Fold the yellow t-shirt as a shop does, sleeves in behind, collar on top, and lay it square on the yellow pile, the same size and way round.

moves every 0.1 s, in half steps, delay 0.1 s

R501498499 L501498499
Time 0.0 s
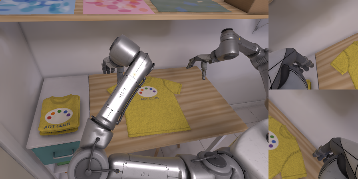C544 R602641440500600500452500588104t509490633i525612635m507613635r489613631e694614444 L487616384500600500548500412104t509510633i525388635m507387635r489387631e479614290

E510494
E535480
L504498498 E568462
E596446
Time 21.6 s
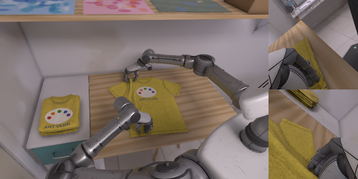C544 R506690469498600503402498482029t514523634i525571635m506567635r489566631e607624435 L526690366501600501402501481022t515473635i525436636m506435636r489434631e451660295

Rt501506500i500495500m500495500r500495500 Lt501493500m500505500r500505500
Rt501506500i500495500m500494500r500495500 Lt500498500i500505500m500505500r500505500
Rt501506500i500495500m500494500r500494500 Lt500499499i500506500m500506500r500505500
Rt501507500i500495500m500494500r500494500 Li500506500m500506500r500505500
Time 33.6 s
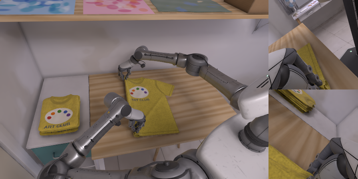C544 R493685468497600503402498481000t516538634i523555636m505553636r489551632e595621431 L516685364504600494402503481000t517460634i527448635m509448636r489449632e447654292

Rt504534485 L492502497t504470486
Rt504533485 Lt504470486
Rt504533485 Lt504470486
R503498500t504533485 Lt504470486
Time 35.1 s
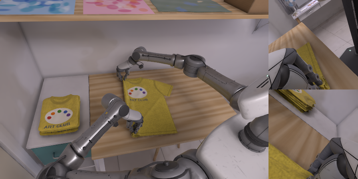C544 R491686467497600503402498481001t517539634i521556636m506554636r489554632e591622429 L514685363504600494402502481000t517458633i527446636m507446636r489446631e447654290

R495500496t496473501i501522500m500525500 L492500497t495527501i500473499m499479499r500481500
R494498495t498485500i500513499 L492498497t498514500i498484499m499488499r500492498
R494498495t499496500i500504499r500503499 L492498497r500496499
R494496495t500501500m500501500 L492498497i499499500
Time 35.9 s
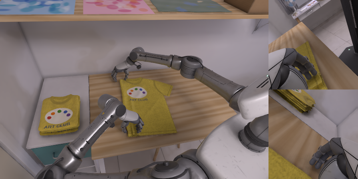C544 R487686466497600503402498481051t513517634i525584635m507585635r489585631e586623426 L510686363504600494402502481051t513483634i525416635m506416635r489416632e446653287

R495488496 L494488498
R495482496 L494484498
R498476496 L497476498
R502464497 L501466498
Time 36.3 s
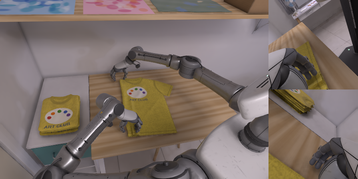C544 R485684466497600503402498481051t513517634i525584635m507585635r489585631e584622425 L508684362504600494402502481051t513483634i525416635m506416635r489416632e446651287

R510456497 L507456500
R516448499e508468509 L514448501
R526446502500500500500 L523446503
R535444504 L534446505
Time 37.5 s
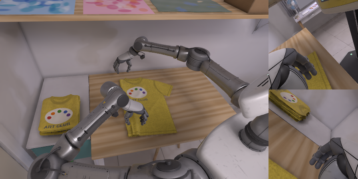C544 R491668467497600503402498481051t513517634i525584635m507585635r489585631e594612431 L514668363504600494402502481051t513483634i525416635m506416635r489416632e444643294

R507498498
hold
hold
hold
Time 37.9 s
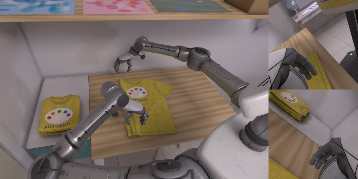C544 R492668467497600503402498481051t513517634i525584635m507585635r489585631e594612431 L514668363504600494402502481051t513483634i525416635m506416635r489416632e444643294

R536500502t500499500i500501500r500501500 L532500504i500499500m500499500r500499500
R569502505 L560504510503502500500
R590504508500502500500 L578508514
R585508507 L576510512503502502500
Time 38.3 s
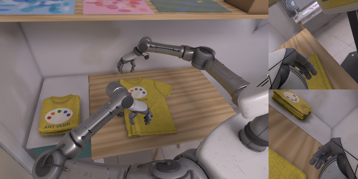C544 R500669468497600504402498482052t513517634i525585635m507585635r489585631e602612434 L521669365504600495402503482052t513483634i525415635m506415635r489415632e445645298

R576510505e568500516 L568512509
R574514506e563498513 L564514508503502500500
R571514506500502500500 L564516508504502498500
R570516508 L562516507
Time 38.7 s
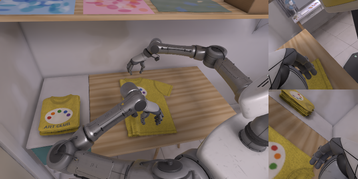C544 R516672470497600504402498482052t513516634i525585635m507585635r489585631e619611438 L535672367503600496401502483052t513483634i525415635m506415635r489415632e450650309

R567516508498502499500 L561518506504500501500
R564520508 L558522506
R558524506 L552524504503502500500
R551528506 L542524504503502500500
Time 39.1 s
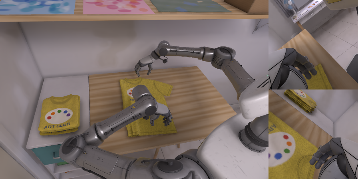C544 R529675472498600504401498484052t513516634i525585635m507585635r489585631e632613439 L547676369502600497401502484052t513483634i525415635m506415635r489415632e456656318

R539530505500502500500 L532528501
R529530502e516512499 L524530501
R520534500e506512499 L518534499
R513534500 L511532498e516532492
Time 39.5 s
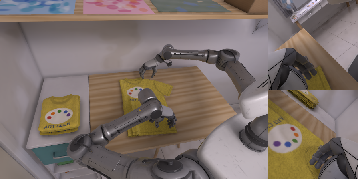C544 R537682473498600503401498485052t513516634i525585635m507585635r489585631e639615439 L554682370502600498401502484052t513483634i525415635m506415635r489415632e461661321

R507524498 L506520499e509522492
hold
hold
hold
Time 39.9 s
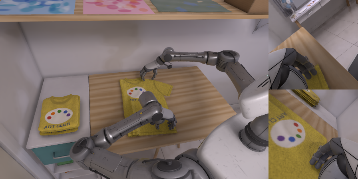C544 R538686473498600503401498485052t513516634i525585635m507585635r489585631e640617439 L555686370503600498401502484052t513483634i525415635m506415635r489415632e463665320

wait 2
L498500499
R497496498
hold
R497498498 L500498497
hold
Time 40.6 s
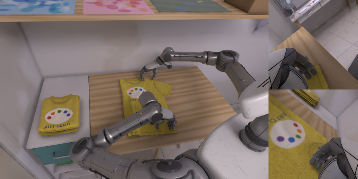C544 R538686473498600503401498485052t513516634i525585635m507585635r489585631e639617439 L555686370503600499401502484052t513483634i525415635m506415635r489415632e463665320

hold
R500506497 L500508497
R498516496 L500516497
R498520496 L500520497
R498514496 L501516498
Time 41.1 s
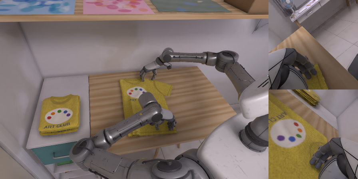C544 R537688473498600503401498485052t513516634i525585635m507585635r489585631e639618439 L554688370502600498401502484052t513483634i525415635m506415635r489415632e463666319

R498510496 L501512498
R498506496m500501500 L500508497
L500504497
R500504497t500501500
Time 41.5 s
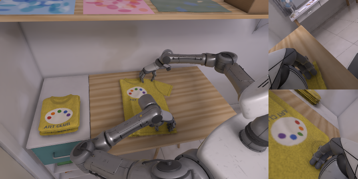C544 R537690473498600504401498485053t513516634i525585635m507584635r489585631e638620439 L555690370502600499401502484052t513483634i525415635m506415635r489415632e464667318

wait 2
Lt500501501
R498504496t501504500i500497500m500497500r500497500 L498502499t500497500i500503500m500503500r500504500
R495504496t501505500i500495500m500495500r500495500 L497502498t501495500i500505500m500504500r500505500
R492504497m500495500 L494502498m500504500r500505500
R492504497t501505500i500495500m500495500r500495500 L494502498i500505500m500504500r500506500
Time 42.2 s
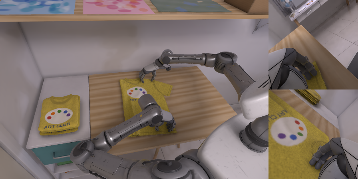C544 R536690473498600504401498485050t513517634i525583635m506582635r489583631e638620439 L554690370502600499401502484049t513482634i525417635m506417635r489418632e463667318

R494504495t501505500i500496500m500495500r500495500 L494502498t501496500i500504500m500504500r500506500
R494504495i500496500m500495500r500495500 L495502496i500504500m500504500r500506500
R494504495t501505500i500496500m500495500r500495500 L494502495t500497500i500504500m500504500r500506500
R492504497t501505500i500496500m500495500r500495500 L492502497t500497500i500504500m500504500r500506500
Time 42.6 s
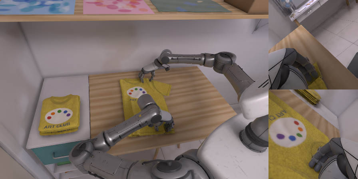C544 R535690473498600504401498485041t513520634i525577635m506576635r489577631e636620439 L553690370502600499401502484040t514478634i525422635m506422635r489425632e463667317

R492504497t501505500i500496500m500495500r500495500 L492502497t500497500i500504500m500504500r500506500
R492504497t501505500i500496500m500495500r500495500 L494502498t500497500i500504500m500504500r500506500
R494504495t501506500i500496500m500495500r500495500 L494502498i500504500m500504500r500506500
R494504495t501506500i500496500m500495500r500495500 L494502498t500498500i500504500m500504500r500506500
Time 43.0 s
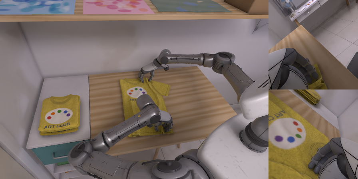C544 R533690472498600504401499485032t514523634i525572635m506570635r489571631e635620439 L552690370502600499401502485031t515474633i525427635m506427635r489432632e462666316

R492504497t501506500i500497501m500495500r500495500 L492502497t500498501i500505500m500504500r500506499
R492504497t501506500i500497501m500495500r500495500 L492500497t500498501i500505500m500504500r500506499
R491504496t501507500i500496500m500495500r500495500 L492500497t500498501i500505500m500504500r500506500
R492504494t501507500i500495500m500495500r500495500 L494502498t501496500i500505500m500504500r500505500
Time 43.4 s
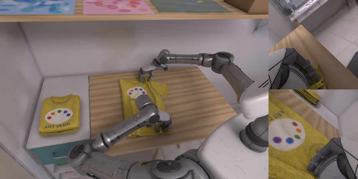C544 R532690472498600504401499485022t515527635i525566635m506564635r489564631e634620439 L551690370502600499401502485022t515470634i525432635m506432635r489440631e461666315

R494504495t501507500i500495500m500495500r500495500 L494502498t501496500i500505500m500504500r500505500
R494504495t501507500i500496500m500495500r500495500 L494502495t501496500i500505500m500504500r500506500
R492504497t501507500i500495500m500494500r500495500 L494502495t501496500i500505500m500504500
R491504496t501507500i500495500m500494500r500495500 L492502497t501496500i500505500m500504500
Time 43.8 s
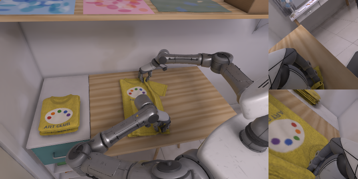C544 R530690472498600504401498485009t516534635i524560635m506558636r489558631e633621439 L550690369502600499401502484012t516466634i525438636m506436635r489446632e461666314

Rt501508499i500495500m500494499r500495500 Lt501496500i500506499m500505500
Ri500495499m500496499 Lt501496500i500506499m500505500
Rt501505499m500498499 Lt501496500i500506499m500505500
Rt502517495i499493497m499495497 Lt501495500m500505500
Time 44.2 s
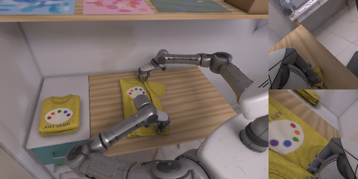C544 R529690472498600504401498485002t516536636i525556636m507554636r489552631e631621439 L549690369503600499401502484004t516462634i525443636m506441636r489448632e460665314

Rt503529489i497488494m499491495 Lt501496500i499505499m500506500
Rt505537484i496484492m499489494 Lt500499500m500506500
Rt505536484 Lt501490497i498505498m500503498
R500504497t504535484 Lt503477492i496512495m500506496
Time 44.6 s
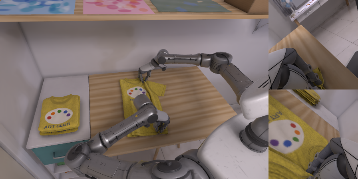C544 R529690472498600504401498485000t516538635i524555635m507554636r489552631e631621439 L549690369503600499401502484002t516462635i526445636m506445637r489449632e460665314

Rt504535484i498483492 Lt504466486i495517492m499509494
Rt504535484 Lt504465485i495520491m499510495
Rt504535485 Lt504466485
Rt504535485 Lt504466485
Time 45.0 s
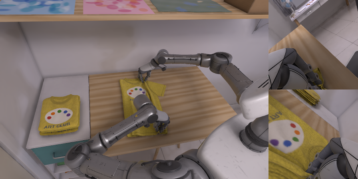C544 R529690472498600504401498485000t517539635i525555635m508554636r489552631e631621439 L549690369502600499401502484000t517460635i526445636m506444636r489449632e460665314

Rt504534485 Lt504466485
R501500498t504534485 L500500497t504466485
R498492499t504534485 L497490498t504466484m499511494
R494480498t504534485 L492480497t504466484
R485468496t504534485 L486470495t504467484
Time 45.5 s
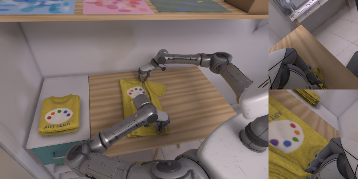C544 R529690472498600503401498485000t517539635i526554635m508555636r489552631e631621439 L549689369502600499401502484000t517460635i525445636m506444636r489449632e460665314

R476460495t504534485e472480501 L476462492498500499500t504467485
R465454493t504534485 L464456491494500498500t504467485
R456450492t504534485 L456452492491500498500t504467485
R450446492t504534485 L452448491493500500500t504467485
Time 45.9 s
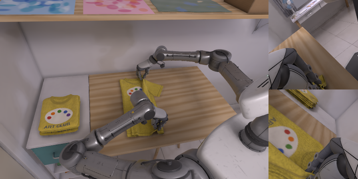C544 R524683471498600503401498485000t517539635i526554635m508555637r489552631e628617439 L544682368503600497401503484000t517459635i525444636m505445635r489449632e456659313

R450444492t504534485 L450446490t504467485
R450444490t504534485 L450444490t504467485
R450444490t504534485 L450446490t504467485
R450446490t504534485e444476488 L452446491t504467485
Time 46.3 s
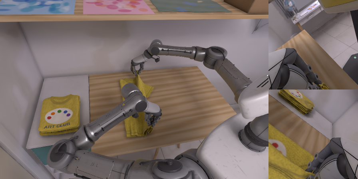C544 R514672470498600503401498484000t517539635i526554635m508555637r489552631e619612438 L534671367504600494401503484000t517459635i525444636m505445635r489449632e449649309

R450444490t504534485e440474487 L452446491t504467485
R450444490t504534485e439478484 L450446490t504467485
R451444488t504534485e438482483 L452446491t504467485
R453446489t504534485e441478478 L454448491t504467485
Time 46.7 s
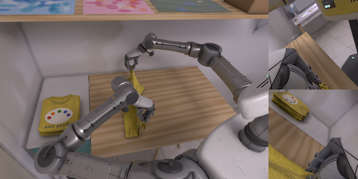C544 R503661468498600503401498485000t517539635i526554635m508555637r489552631e608607436 L523661365504600494401503484000t517459635i525444636m505445635r489449632e445640303

R459450491t504534485 L458452493t504467485
R465458493t504534485 L465460493t504467485
R474466495t504534485 L472468494t504467485
R482476494t504534485 L481476495t504467485
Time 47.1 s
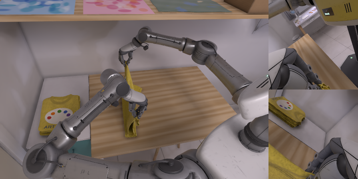C544 R494651467498600503401498485000t517539635i526554635m508555637r489552631e598602432 L514651363504600494401503484000t517459635i525444636m505445635r489449632e442633299

R491484496t504534485 L490484497t504467485
R497492498t504534485 L498490499t504467485
Rt504534485 Lt504467485
Rt504534485 Lt504467485
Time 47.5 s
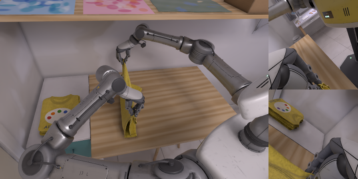C544 R491648466498600503401498484000t517539635i526554635m508555637r489552631e594601430 L511648363504600494401503484000t517459635i525444636m505445635r489449632e441630297

Rt504534485 L503500500t504467485
Rt504534485 Lt504467485
Rt504534485 Lt504467485
R506498499t504534485 Lt504467485
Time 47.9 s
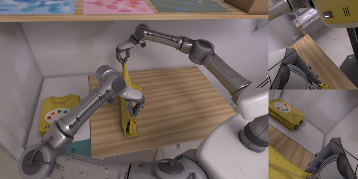C544 R491648466498600503401498485000t517539635i526554635m508555637r489552631e594601430 L511648363504600494401503484000t517459635i525444636m505445635r489449632e441630297

R508498499t504534485 L506500499t504467485
Rt504534485 Lt504467485
Rt504534485 Lt504467485
Rt504534485 Lt504467485
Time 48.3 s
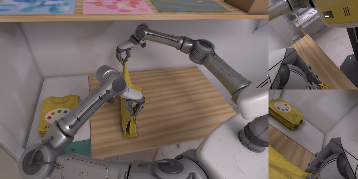C544 R491648466498600503401498485000t517539635i526554635m508555637r489552631e595601430 L511648363504600494401503484000t517459635i525444636m505445635r489449632e441630297

Rt504534485 L501498498t504467485
Rt504534485 Lt504467485
Rt504534485 Lt504467485
Rt504534485 Lt504467485
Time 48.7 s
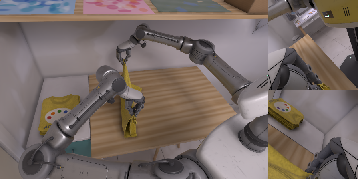C544 R491648466498600503401498485000t517539635i526554635m508555637r489552631e595601430 L511648363504600494401503484000t517459635i525444636m505445635r489449632e441630297

Rt504534485 Lt504467485
Rt504534485 Lt504467485
Rt504534485 Lt504467485
Rt504534485 Lt504467485
R508502499500500503500t504534485 L507502500499500502500t504467485
R519514502498500506500t504534485 L519514502499500504500t504467485
R530526503498500509500t504534485 L530526503498500509500t504467485
R535532504497498510500t504534485 L535532504497500510500t504467485
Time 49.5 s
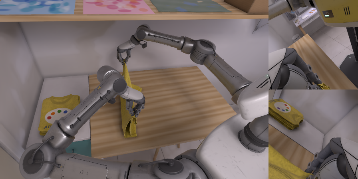C544 R492649466496600503401497485000t517539635i526554635m508555637r489552631e597602431 L512649363502600494401501484000t517459635i525444636m505445635r489449632e442631299

R535532504497498510500t504534485 L535530504497502510500t504467485
R532532504497500510500t504534485 L532530504499502512500t504467485
R532532504497500510500t504534485e539524512 L530532503499500512500t504467485
R533532503497500510500t504534485e540526510 L532532501498500509500t504467485
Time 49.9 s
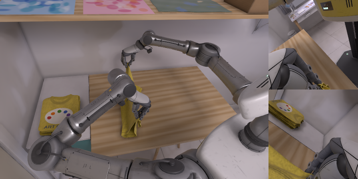C544 R498656468489599501402489484000t517539635i526554635m508555637r489552631e608608435 L518656364495600492401494485000t517459635i525444636m505445635r489449632e443633305

R533530503497500510500t504534485e538530509 L533530503498502509500t504467485
R533532503497500510500t504534485 L533530503500502510500t504467485
R532532504497498510500t504534485 L532530504499500512500t504467485
R530530503497498510500t504534485 L530532503497500510500t504467485
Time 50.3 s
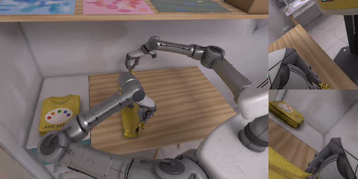C544 R504663468482598500403482484000t517539635i526554635m508555637r489552631e617613438 L524663365488599490402486486000t517459635i525444636m505445635r489449632e446636312

R530530503499500512500t504534485 L530532503497500510500t504467485
R533532503497500510500t504534485 L532532501500502510500t504467485
R533530503498500509500t504534485 L532530501500502507500t504467485
R530528503t504534485 L530526503499500504500t504467485
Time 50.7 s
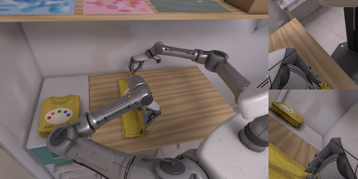C544 R510670469474597498405474484000t517539635i526554635m508555637r489552631e625619439 L530670366480597489403479487000t517459635i525444636m505445635r489449632e450639319

R527524501t504534485 L530524503t504467485
R529524502t504534484 L529524502t504467485
R529522502t504534484 L529524502t504467485e519530515
R529524502t504534485 L529524502t504467485e522532514
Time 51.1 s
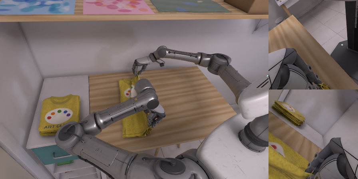C544 R516675470472596498405472484000t517540635i526554635m508555637r489552631e631623439 L536675367478597488404477487000t517459635i525444636m505445635r489449632e454643324

R529522502t504534485 L529524502t504467485
R530524503t504534485 L529524502t504467485
R529522502t504534484e514514498 L529522502t504467485
R529520502t504534484e514512498 L529520502t504467485
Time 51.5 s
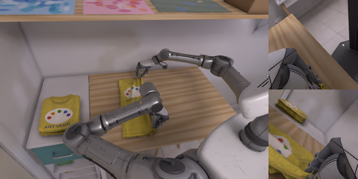C544 R522680471472596498405472484000t517540635i526555635m508555637r489552631e636626438 L542680368478597488404477487000t517459635i525444636m505445635r489449632e458649327

R529516502t504534484e514512498 L529518502t504467485
R529516502t504534485e514510498 L529516502t504467485
R524514501t504534485 L524514501t504467485
Rt504534484 L514508501t504467485
